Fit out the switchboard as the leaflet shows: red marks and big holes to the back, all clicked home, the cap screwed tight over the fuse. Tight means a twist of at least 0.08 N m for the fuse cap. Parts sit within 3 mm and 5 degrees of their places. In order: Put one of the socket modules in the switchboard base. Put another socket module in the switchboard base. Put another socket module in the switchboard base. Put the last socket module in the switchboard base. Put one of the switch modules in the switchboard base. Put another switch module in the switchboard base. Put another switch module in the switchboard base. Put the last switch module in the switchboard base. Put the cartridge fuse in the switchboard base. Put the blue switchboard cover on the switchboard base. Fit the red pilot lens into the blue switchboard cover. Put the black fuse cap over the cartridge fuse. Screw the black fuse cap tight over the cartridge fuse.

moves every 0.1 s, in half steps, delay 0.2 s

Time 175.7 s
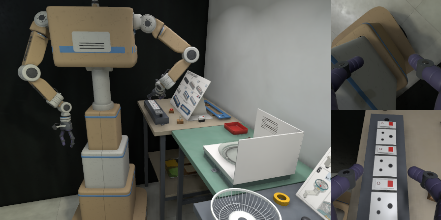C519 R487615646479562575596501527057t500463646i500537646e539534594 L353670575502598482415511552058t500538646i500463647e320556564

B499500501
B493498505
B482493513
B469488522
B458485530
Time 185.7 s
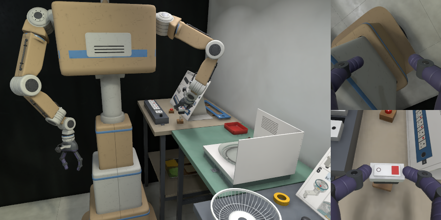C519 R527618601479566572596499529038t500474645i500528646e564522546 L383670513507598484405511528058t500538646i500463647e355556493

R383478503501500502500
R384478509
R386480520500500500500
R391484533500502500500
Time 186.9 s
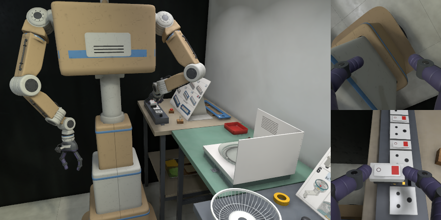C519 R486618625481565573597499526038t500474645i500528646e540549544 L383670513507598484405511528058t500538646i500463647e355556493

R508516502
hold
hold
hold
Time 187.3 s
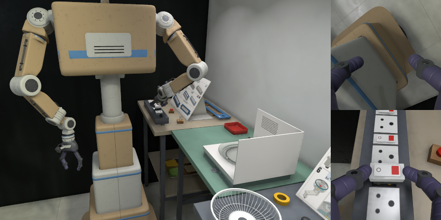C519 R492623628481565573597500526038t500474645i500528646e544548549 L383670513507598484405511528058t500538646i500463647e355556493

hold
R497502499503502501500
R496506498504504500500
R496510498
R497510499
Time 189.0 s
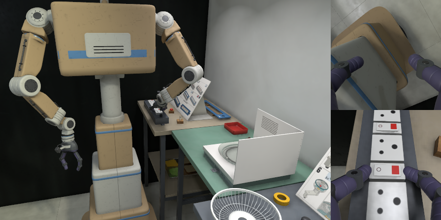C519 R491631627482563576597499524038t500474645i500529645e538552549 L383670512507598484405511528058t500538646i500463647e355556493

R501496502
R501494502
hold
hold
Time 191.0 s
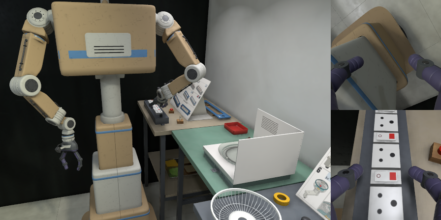C519 R491624628482564575597499524059t500462646i500537647e542550547 L383670513507598484405511528058t500538646i500463647e355556493

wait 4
R499500498
hold
hold
hold
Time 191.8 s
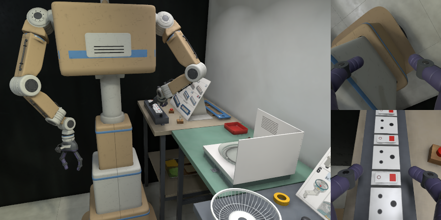C519 R491624628482564575597499524059t500462646i500537647e542549547 L383670513507598484405511528058t500538646i500463647e355556493

R507490496500504500500t500512500i500488500
R519482489500508500500e512488493
R539476476500514500500t500512500i500488500
R557476463498518501500t500505499i500493498
R574480453497518499500t500517494i500476491
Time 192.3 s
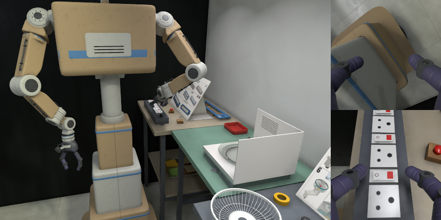C519 R493622626484564575598499522043t500470646i500530647e543548546 L383670513507598484405511528058t500538646i500463647e355556493

R583488448499516498500t500506499i500492498
R583498448500516500500t500515495i500478492
R584506449500518500500t500494503i500509504
R577516453500518500500i500509504
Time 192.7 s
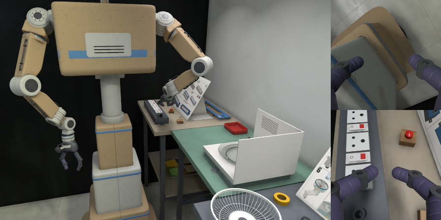C519 R508618617492565576599500510012t500485643i500512642e549540540 L383670513507598484405511528058t500538646i500463647e355556493

R567524457499518498500
R549524468499516498500
R528520481500512500500
R512512493500508500500
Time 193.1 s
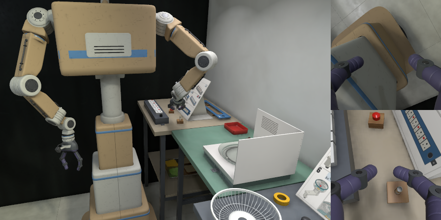C519 R524622607502565576600500498023t500480646i500519646e552534535 L383670513507598484405511528058t500538646i500463647e355556493

hold
hold
hold
hold
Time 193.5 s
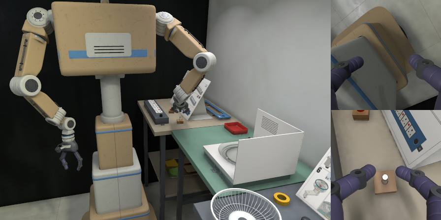C519 R529625604506565576600500492025t500479646i500520646e550535533 L383670513507598484405511528058t500538646i500463647e355556493

hold
R497498502
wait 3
R499506503
R499516503499498498500
R499528503e493518511
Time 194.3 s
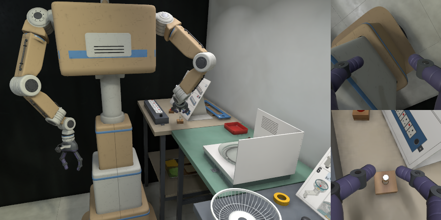C519 R528625604506565576600500491025t500479646i500520646e550535533 L383670513507598484405511528058t500538646i500463647e355556493

R498534501
R499528503
R498520501498500501500
R498510501
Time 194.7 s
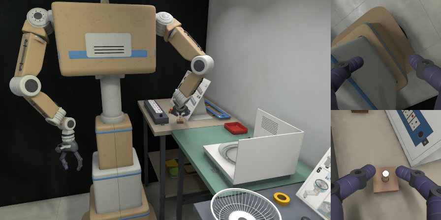C519 R528631605506565576600500492025t500479646i500520646e548539535 L383670513507598484405511528058t500538646i500463647e355556493

hold
hold
Rt500505500i500495500
hold
Ri500495500
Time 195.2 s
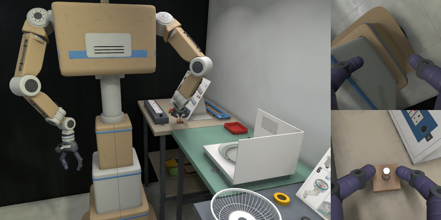C519 R528633605506566575600500492025t500479646i500520646e546540535 L383670513507598484405511528058t500538646i500463647e355556493

Rt500505500i500495500
Ri500495500
Rt500505500i500495500
Rt500505500i500495500
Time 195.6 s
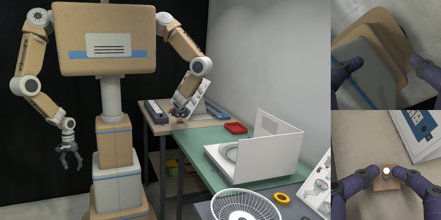C519 R528633605506566575600500492013t500485646i500515647e546540535 L383670513507598484405511528058t500538646i500463647e355556493

Rt500505500i500495500
Rt500502499i500496498
Rt500504497i500490495
Rt500507496i500486493
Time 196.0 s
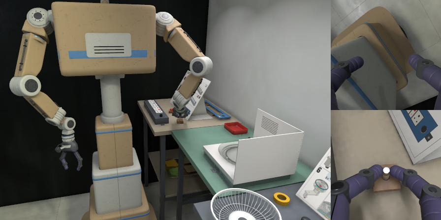C519 R528633605506566575600500492007t500489647i500512648e546540535 L383670513507598484405511528058t500538646i500463647e355556493

hold
R498496501t500508497i500488495
R498486501
R498474501
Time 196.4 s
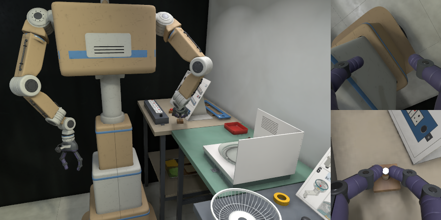C519 R528633605506566575600500492005t500489646i500510646e546540535 L383670513507598484405511528058t500538646i500463647e355556493

R496452500500498500500
R487432501500492500500
R464422503500484500500
R438426502502478499500
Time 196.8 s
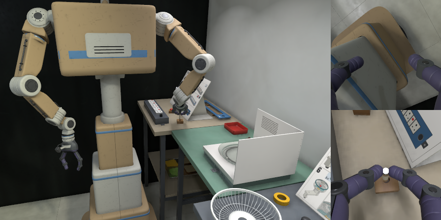C519 R528626604505566575600500494005t500489646i500510646e549537534 L383670513507598484405511528058t500538646i500463647e355556493

R412446502502474499500e507490503
R398468501502472499500e490514503
R399498503501472502500
R415522502501474502500
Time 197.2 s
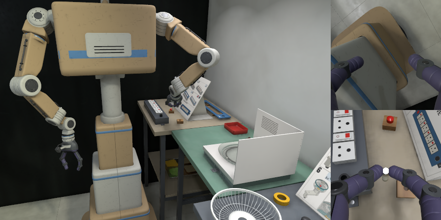C519 R513614604493566575600499510005t500489646i500510646e554530534 L383670513507598484405511528058t500538646i500463647e355556493

R444528501500478500500
R472524500500486500500
hold
R498504501
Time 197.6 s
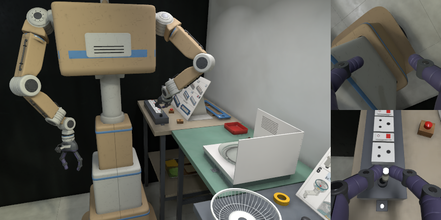C519 R498618604481566573597499526005t500489646i500510646e550536535 L383670513507598484405511528058t500538646i500463647e355556493

R500500500
hold
hold
R498502501501500502500
R500506500
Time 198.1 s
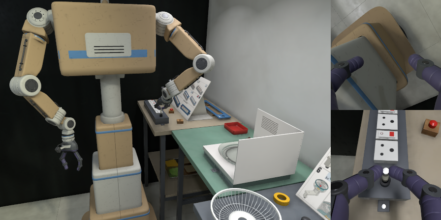C519 R498619604480566573596500527005t500489646i500510646e550537536 L383670513507598484405511528058t500538646i500463647e355556493

R500508500501500502500
R501506502
R499504503
R497502502
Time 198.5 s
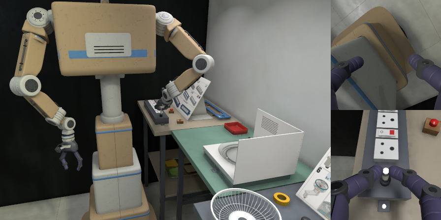C519 R498621604479565573596500527005t500489646i500510646e549538536 L383670513507598484405511528058t500538646i500463647e355556493

R498502501
hold
hold
R498498501
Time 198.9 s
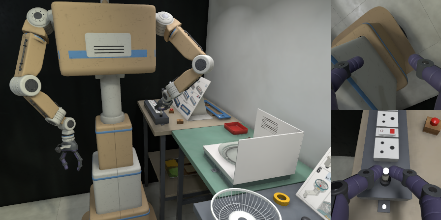C519 R498621604479565573596501527005t500489646i500510646e549538536 L383670513507598484405511528058t500538646i500463647e355556493

hold
R498502501
R498508501
R498514501
R498516501
R500516500
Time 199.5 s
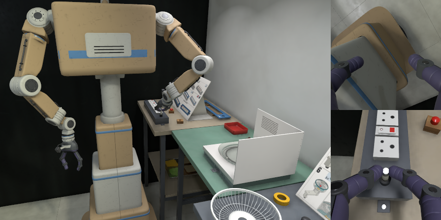C519 R498623604479565573596500527005t500489646i500510646e548539536 L383670513507598484405511528058t500538646i500463647e355556493

R498514501
R498510501
R498506501
R500502500
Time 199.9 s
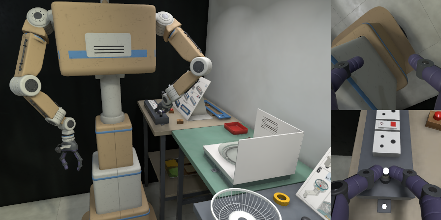C519 R498626604479565573596501527005t500489646i500510646e547541537 L383670513507598484405511528058t500538646i500463647e355556493

hold
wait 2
Rt500506498i500491497
Rt500502499i500497499
Rt500499500i500501500
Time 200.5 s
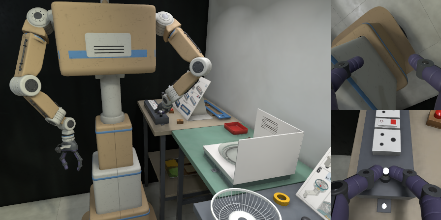C519 R498627604479565573596501527005t500489646i500510646e546541537 L383670513507598484405511528058t500538646i500463647e355556493

Rt500497500i500503500
Rt500495500i500505500
Rt500482500i500518500
Rt500473500i500527500
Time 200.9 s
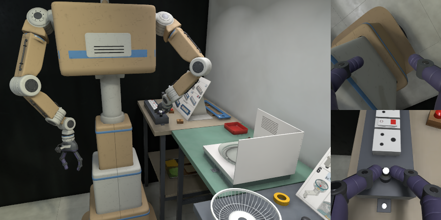C519 R498627604479565573596501527010t500487646i500513647e546541537 L383670513507598484405511528058t500538646i500463647e355556493

Rt500465500i500535500
Rt500467500i500535500
hold
Ri500514499
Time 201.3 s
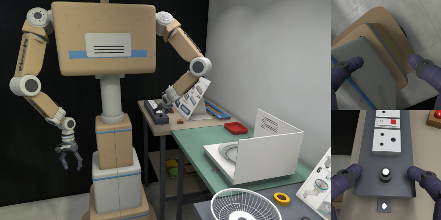C519 R498627604479565573596501527070t500455646i500541647e546541537 L383670513507598484405511528058t500538646i500463647e355556493

hold
hold
Rt500499500
hold
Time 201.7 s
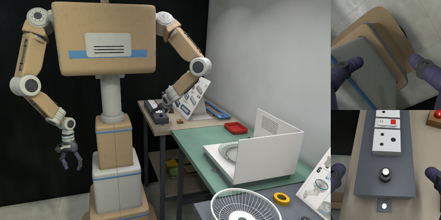C519 R498627604479565573596501527105t500439646i500560647e546541537 L383670513507598484405511528058t500538646i500463647e355556493

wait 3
R498496501
R498494501
R499488503
R500474504
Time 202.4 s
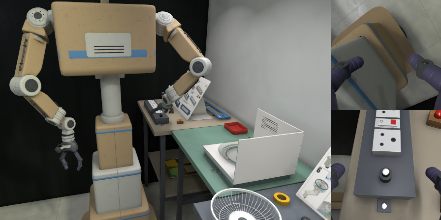C519 R498627604479565573596501527106t500438646i500561647e546541537 L383670513507598484405511528058t500538646i500463647e355556493

R500458512503498501500
R500450535504490502500
R506448560507482503500
R516448584507472503500
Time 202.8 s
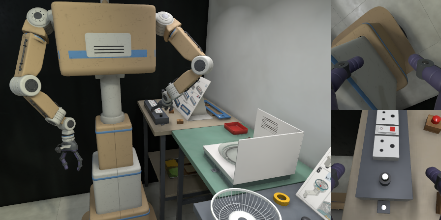C519 R498622605478564573596500528106t500438646i500561647e549539537 L383670513507598484405511528058t500538646i500463647e355556493

R528448597507464503500e573440617
R539448600504462502500
R550448598503460501500
R552448590500460500500
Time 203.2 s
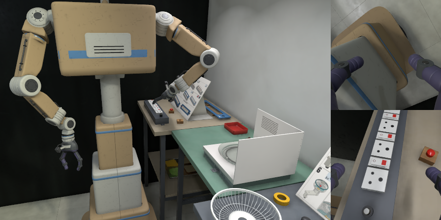C519 R501611620464561571589501545106t500438646i500561647e561530553 L383670513507598484405511528058t500538646i500463647e355556493

R557444590500460500500
R559442586500464500500
R560440583502468499500
R563438581502470499500
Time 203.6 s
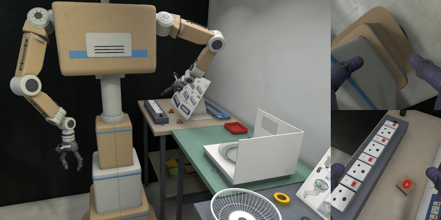C519 R512601640445560558573501568106t500438646i500561647e570511577 L383670513507598484405511528058t500538646i500463647e355556493

R564440576500474500500
R565442568500480500500
R561444559502486499500
R556444550501494502500
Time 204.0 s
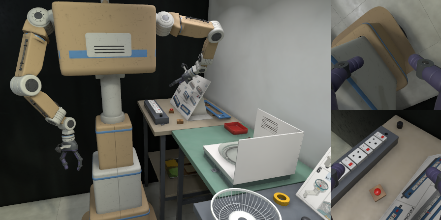C519 R525589657434560545557500582106t500438646i500561647e569501587 L383670513507598484405511528058t500538646i500463647e355556493

R553450541501500502500
R554454535501504502500
R563450530501512502500
R574448526502522503500
